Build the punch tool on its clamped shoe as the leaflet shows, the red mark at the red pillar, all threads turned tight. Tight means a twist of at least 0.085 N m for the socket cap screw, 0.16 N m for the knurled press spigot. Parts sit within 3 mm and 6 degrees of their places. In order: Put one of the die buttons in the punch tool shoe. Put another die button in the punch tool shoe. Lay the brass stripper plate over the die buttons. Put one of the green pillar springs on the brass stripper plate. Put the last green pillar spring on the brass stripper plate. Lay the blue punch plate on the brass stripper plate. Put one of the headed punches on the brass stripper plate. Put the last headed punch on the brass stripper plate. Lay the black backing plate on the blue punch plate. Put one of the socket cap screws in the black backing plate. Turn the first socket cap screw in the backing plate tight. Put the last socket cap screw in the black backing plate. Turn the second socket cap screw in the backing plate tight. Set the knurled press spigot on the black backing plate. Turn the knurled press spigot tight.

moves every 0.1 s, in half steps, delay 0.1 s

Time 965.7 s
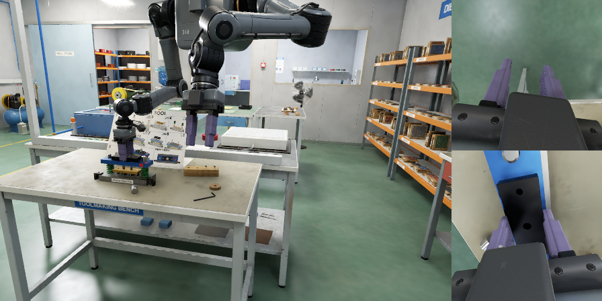C515 R395591545499600500522500598044e438520620 L484543418494595469410508543042e557467463

R500496500
R501472502
R508452505500494500475
R539462512500470500500
R577484520500444500500
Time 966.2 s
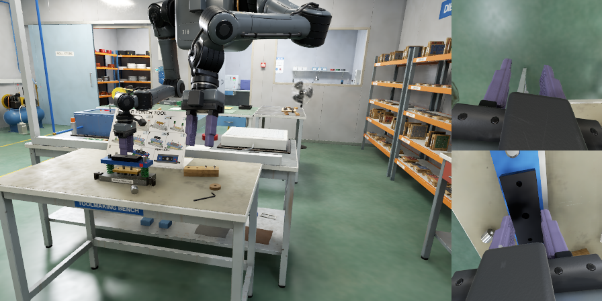C515 R399583546498600500512500599028e433519626 L483543418494595469410508543042e557467463

R594498526500432500500
R594504526500430500500
R593506524500430500500
R596506525501428497500
R598506524501428497500
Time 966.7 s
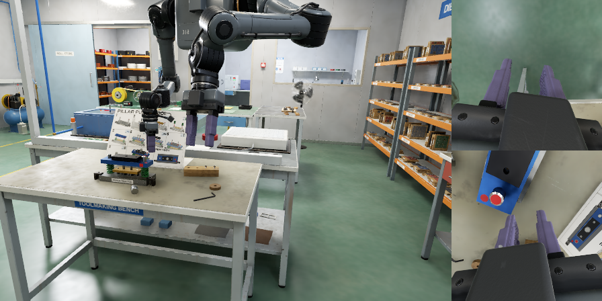C515 R422584553498600500453500588028e427514639 L484543418494595469410508543042e557467463

R598506524500428500500
R595504523500430500500
R595504523501430497500
R599506523501428497500
R598506524502428499500
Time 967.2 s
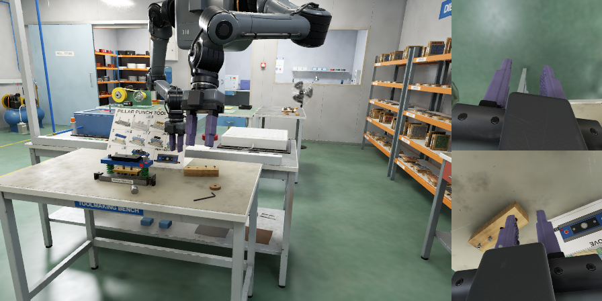C515 R449585560499600499408499538028e409512639 L484543418494595469410508543042e557467463

R595506523502428499500
R597504522501430497500
R599504523501430497500
R594506521500430500500
R579504516500442500500
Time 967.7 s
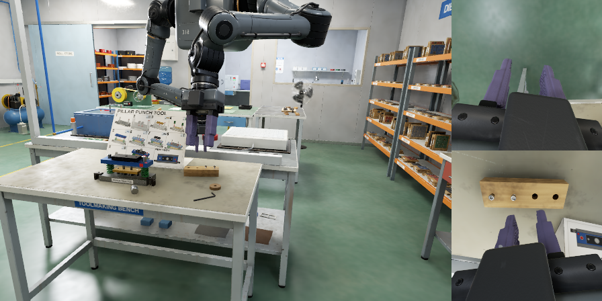C515 R478587569499600500407499464028e404518617 L484543418494595469410508543042e557467463

R558502512502458499500
R532500507502478499500
hold
R501500497499500498500
R501500497
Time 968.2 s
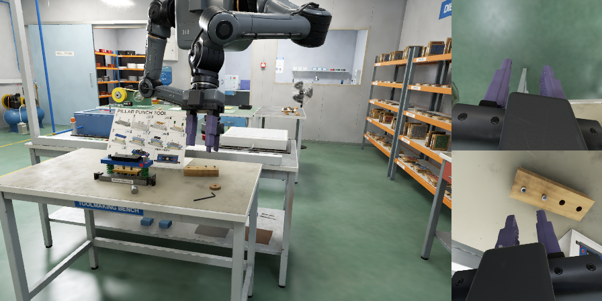C515 R486588570499600500416499446028e408519613 L484543418494595469410508543042e557467463

hold
R499500498500500500500
R500500500
R502510496
R509528488
R512546481
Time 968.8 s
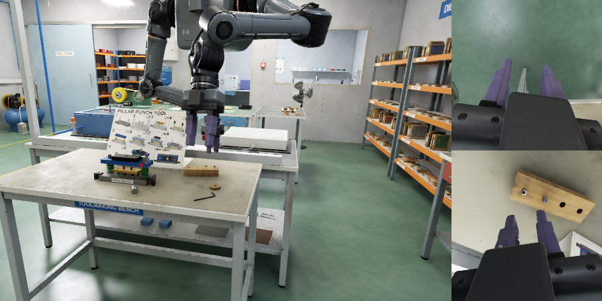C515 R486590570500600500416499446028e408520613 L484543418494595469410508543042e557467463

R513558478
R510556485500498500500
R505546492
R501532497
R500518500
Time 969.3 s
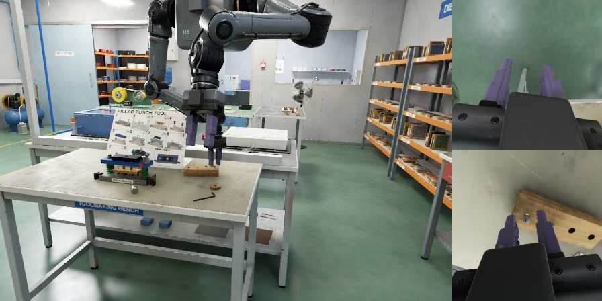C515 R489604566499600500416499446028e415521610 L484543418494595469410508543042e557467463

R500508500
hold
R500500500
R500500500500500500472
hold
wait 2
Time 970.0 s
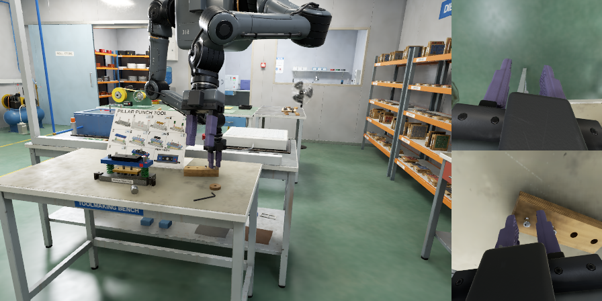C515 R489605566499600500416499446021e416521610 L484543418494595469410508543042e557467463

hold
hold
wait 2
R500474500
R500444500
R493424500500496500500
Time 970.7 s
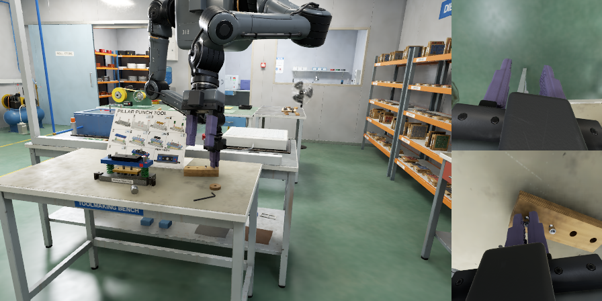C515 R489603566499600500416499446009e415521610 L484543418494595469410508543042e557467463

R480414498500490500500
R455422491501478502500
R430442488501466502500
R412466485500458500500
R404484483500452500500
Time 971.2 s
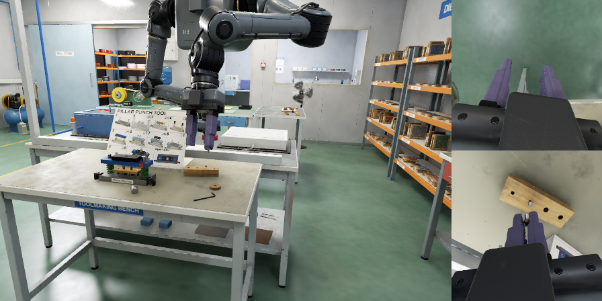C515 R480583564500600500426500433009e407519618 L484543418494595469410508543042e557467463

R401494482501450502500
R401498482499450503500
R398500481498450501500
R398500481500450500500
R401500482501450502500
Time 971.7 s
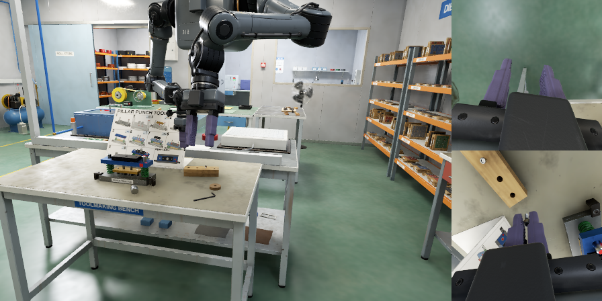C515 R452580558500600500465500406009e410513637 L484543418494595469410508543042e557467463

R400500480499450503500
R397500479499452503500
R398500481501452502500
R400500480501450502500
R400498480500450500500
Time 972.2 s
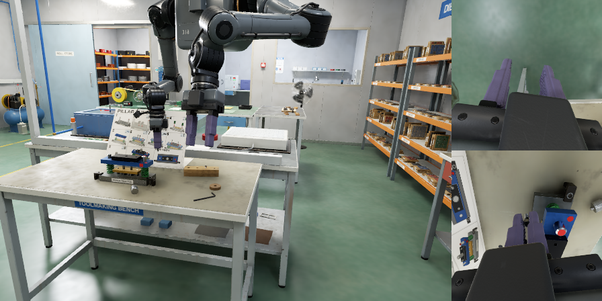C515 R421580553500600500516500401009e436515636 L484543418494595469410508543042e557467463

R400498480500450500500
R402500479501450502500
R399498478499450503500
R402496479498452501500
R423498483500460500500
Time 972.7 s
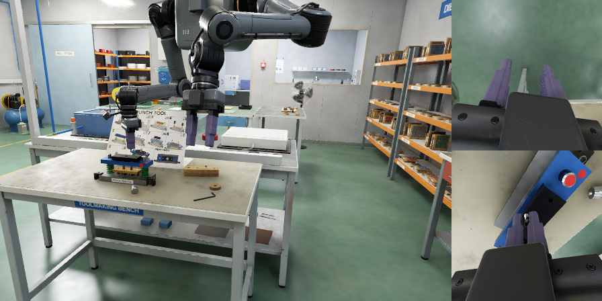C515 R393580548499600499560500420009e442520612 L484543418494595469410508543042e557467463

R443498487501470502500
R469500495501484502500
R490500499
hold
hold
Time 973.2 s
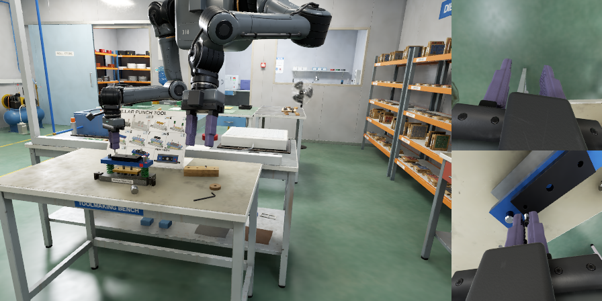C515 R383580546499600500574500433009e439521605 L484543418494595469410508543042e557467463

R503510505497500499500
R506520510495500499500
R506520510
R502514503
hold
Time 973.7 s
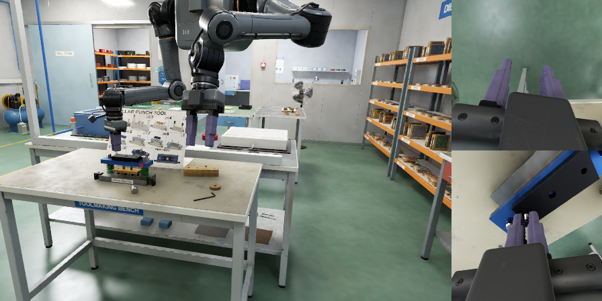C515 R384583547500600497574499433009e436521611 L484543418494595469410508543042e557467463

hold
R502500499
hold
R500502500
R499508498
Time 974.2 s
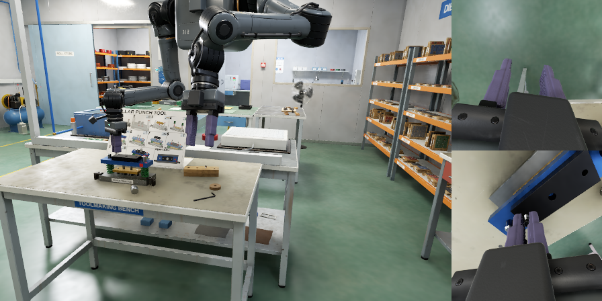C515 R384584547500600497574498433009e435521612 L484543418494595469410508543042e557467463

R499514498
R498514501
R501512502
hold
hold
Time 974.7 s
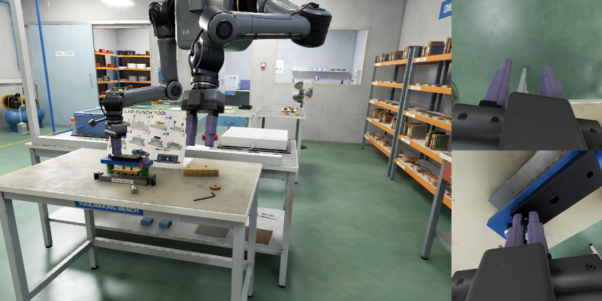C515 R384587547500600497574498433009e431521615 L484543418494595469410508543042e557467463

R500502500500530500500
R500502500500562500500
R499502498499586498500
R499502498499602498500
R499502498498608501500
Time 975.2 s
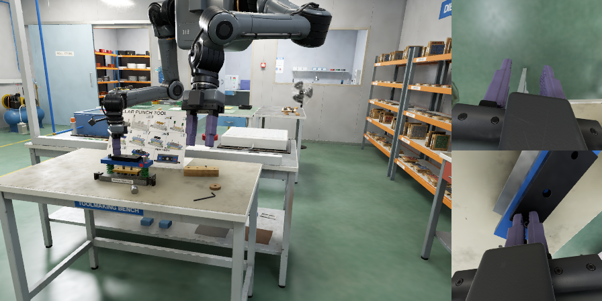C515 R384587547499600498541498409009e434521617 L484543418494595469410508543042e557467463

R499502498498608501500
R499502498500608500500
R499502498500610500500
R499502498498610501500
R499502498498608501500
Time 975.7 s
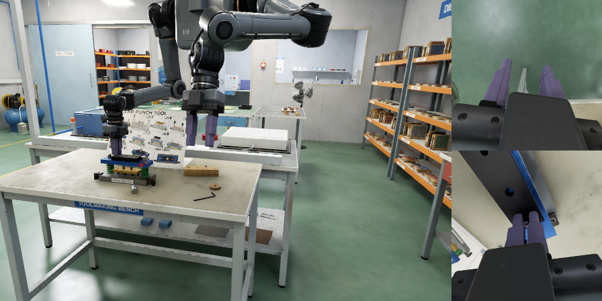C515 R384587547497600500443498418009e435520621 L484543418494595469410508543042e557467463

R499502498497608499500
R499502498497610499500
R499502498500610500500
R499502498500608500500
R499502498498608501500
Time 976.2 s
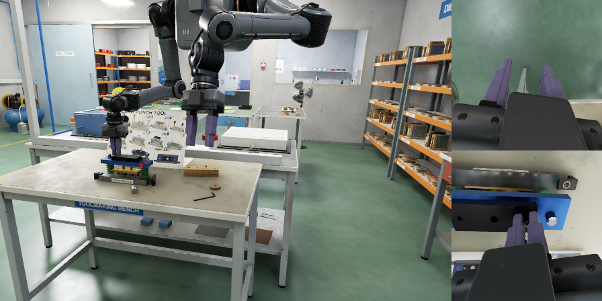C515 R384587547498600502400498508009e435520620 L484543418494595469410508543042e557467463

R500502500498608501500
R500502500500608500500
R500502500499610498500
R500502500497610499500e499502470
R500502500500610500500
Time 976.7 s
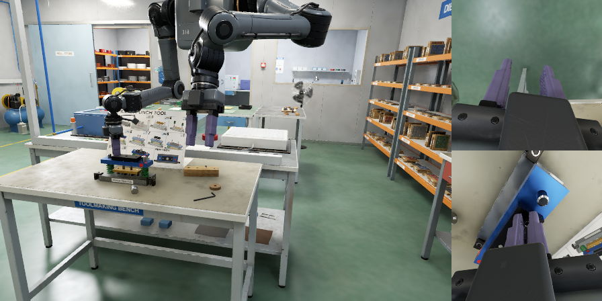C515 R384587547500600502456498590009e435521617 L484543418494595469410508543042e557467463

R500502500500608500500
R500502500500608500500
R500502500500610500500
R500502500499610498500
R500502500499610498500e519500477
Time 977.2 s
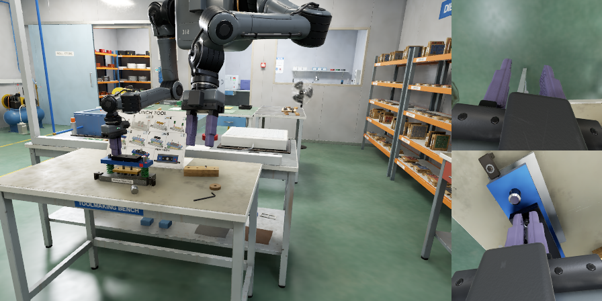C515 R384587547502600501555498583009e433522610 L484543418494595469410508543042e557467463

R500502500500608500500e523498491
R500502500500608500500e523498491
R500502500500610500500e519498489
R500502500500610500500e519498489
R500504500500608500500e518498492
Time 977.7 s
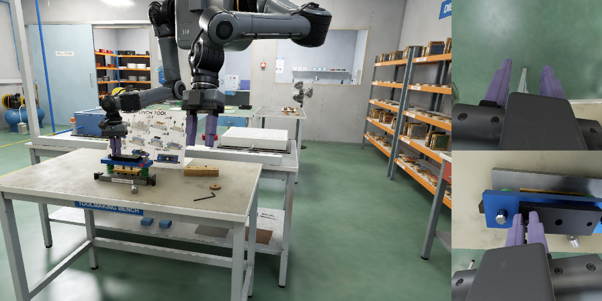C515 R384587547502600498600498495009e438521606 L484543418494595469410508543042e557467463

R502504499500608500500e516498495
R500504500500610500500e514498492
R499504498500610500500e513498483
R499504498500606500500e514498476
R499504498498592501500e519496470
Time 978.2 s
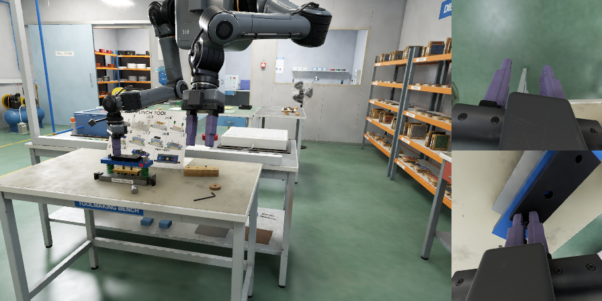C515 R384587547499600498546498411009e440521604 L484543418494595469410508543042e557467463

R500504500500574500510
R500502500500542500508e511498479
R500502500500514500500
hold
R501502497
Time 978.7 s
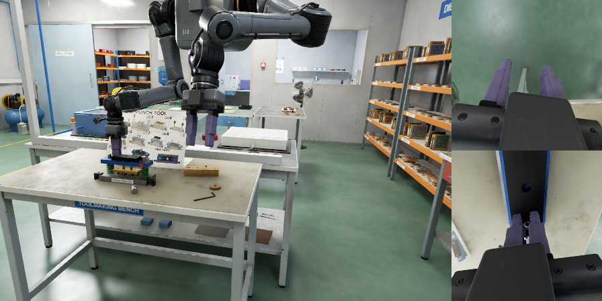C515 R384588547498600498493498400018e442521599 L484543418494595469410508543042e557467463

hold
hold
hold
R501500497500468500500
R501500497500434500500e490502538
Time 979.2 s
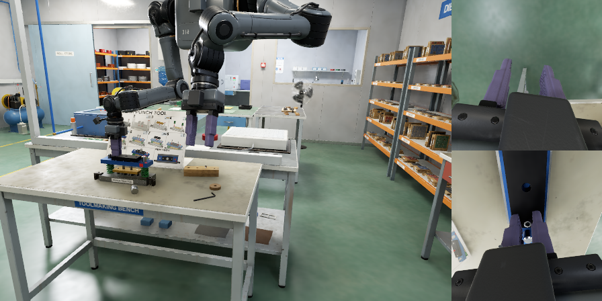C515 R384588547498600499493498400017e442521599 L484543418494595469410508543042e557467463

R500500500500410500500
R500500500500394500500
R500500500500386500500
R500500500500386500500
R500498500500386500500
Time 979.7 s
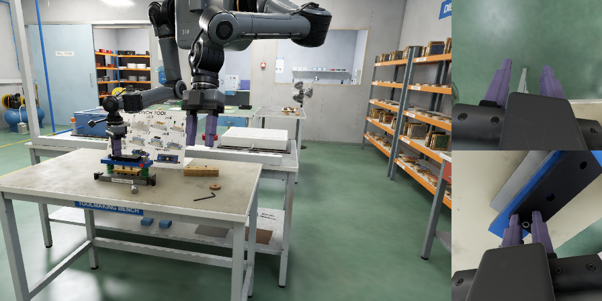C515 R384588547500600499572499430017e438521610 L484543418494595469410508543042e557467463

R500498500500386500500
R500498500501388502500
R500500500499388503500
R500500500500386500500
R502500499500386500500
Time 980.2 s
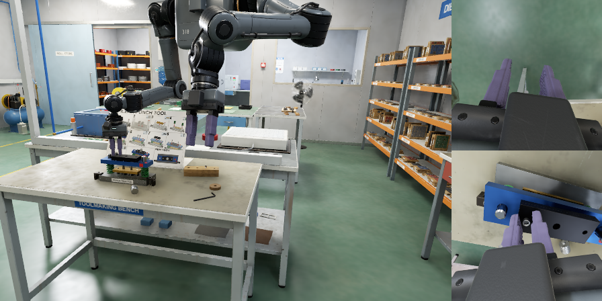C515 R384587547499600500595501533017e437520617 L484543418494595469410508543042e557467463

R499500498500388500500
R500500500500388500500
R500500500500386500500
R500500500500386500500
R500500500500388500500
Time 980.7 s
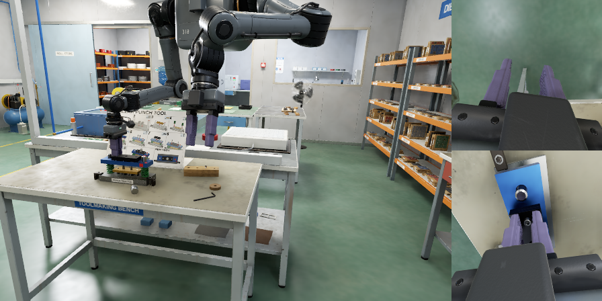C515 R384587547499600500514500599017e438520620 L484543418494595469410508543042e557467463

R500500500502388499500
R500500500502388499500
R499500498500388500500
R500500500500386500500e485506483
R500500500502386499500
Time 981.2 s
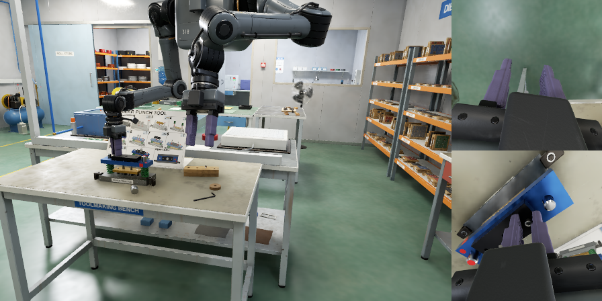C515 R384587547499600500418499558017e436520619 L484543418494595469410508543042e557467463

R498500501502386499500
R500500500502388499500
R500500500500388500500
R500500500500388500500
R500500500502388499500e489500490
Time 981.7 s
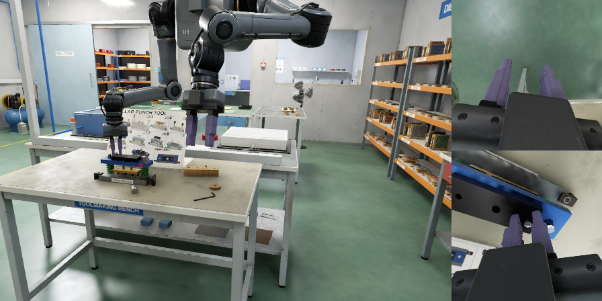C515 R384587547499600500412499453017e430521615 L484543418494595469410508543042e557467463

R502502499502386499500e502500492
R503502498502386499500e502500496
R498498501500390500500e503500501
R500498500500404500500e503500501
R500500500500424500483e501500502
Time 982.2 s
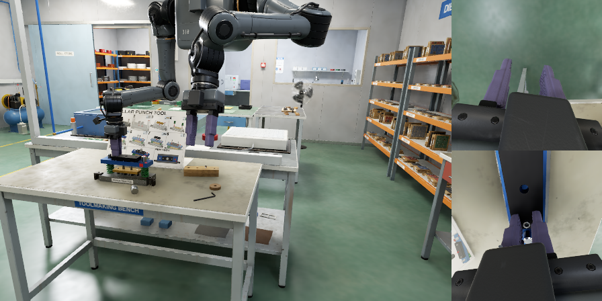C515 R384587547500600500500500400017e428521613 L484542418494595469410508543042e557467463

R500500500500456500500
R500500500500486500500
hold
hold
hold
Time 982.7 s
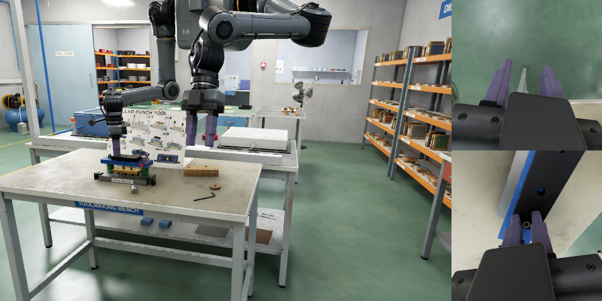C515 R384587547500600500536500407010e428521613 L484543418494595469410508543042e557467463

hold
hold
R501500497500530500500
R501500497500564500500
R501500497498590501500
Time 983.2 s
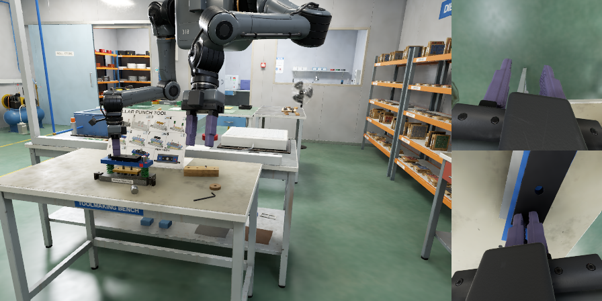C515 R384587547500600500520500402009e429521613 L484543418494595469410508543042e557467463

R501500497498606501500
R501500497497612499500
R502500499497612499500
R502500499500612500500
R502500499500612500500
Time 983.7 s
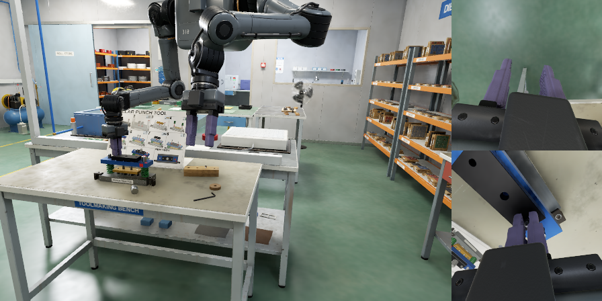C515 R384587547499600500428499430009e435520617 L484543418494595469410508543042e557467463

R502500499497614499500
R502500499497614499500
R502500499500612500500
R502500499500612500500
R502500499499614498500
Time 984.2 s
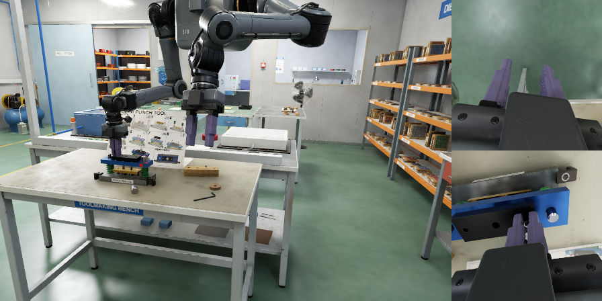C515 R384587547499600500405499530009e437520619 L484543418494595469410508543042e557467463

R502500499497612499500
R502500499498612501500
R502500499499614498500
R502500499499614498500
R503500498500612500500
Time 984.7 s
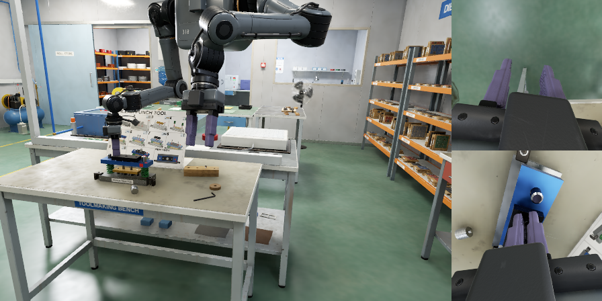C515 R384587547500600500481500598009e438520618 L484543418494595469410508543042e557467463

R503500498498612501500
R503500498497612499500
R503500498499612498500
R502500496499612498500
R501502497497612499500
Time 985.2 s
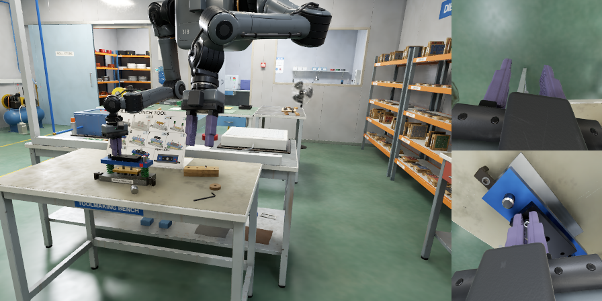C515 R384588547499600500577500564009e436521614 L484543418494595469410508543042e557467463

R501502497497614499500
R501502497500614500500e500504472
R501502497500612500500e498502489
R501502497498612501500e506502494
R501502497498614501500e507500496
